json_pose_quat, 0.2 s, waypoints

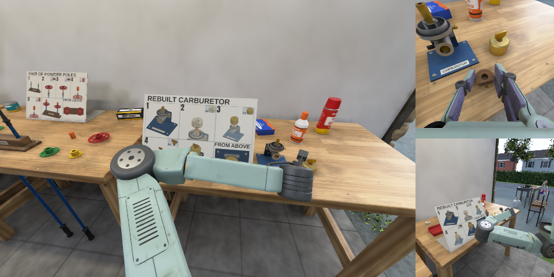R 679 -267 32, 69 -41 -60, -51 -86 0, 40. Base. Head 4 32. Camera 245 6 450, 85 6 -53, 7 -100 0
{"arm": {"position": [0.679, -0.267, 0.032], "rotation": [0.119, 0.862, -0.236, 0.433], "gripper": 0.040}, "base": [0.000, 0.000, 0.000], "head": [0.070, 0.560]}

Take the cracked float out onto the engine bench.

{"arm": {"position": [0.680, -0.267, 0.033], "gripper": 0.051}}
